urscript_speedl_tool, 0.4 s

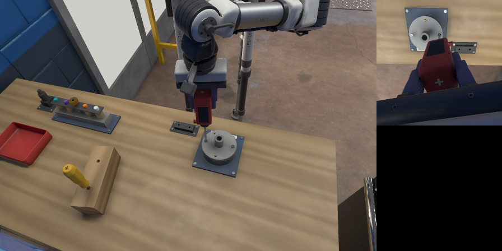R -5 452 400, 0 100 -1, -100 0 8, 42. Base. Camera 681, -8 80 59, 100 10 0

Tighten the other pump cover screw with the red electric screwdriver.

speedl(in_tool([0.008, -0.036, -0.125, 0.00, 0.00, 0.00]), a=5)
rq_move(188)
set_base([0.001, 0.000, -0.001])
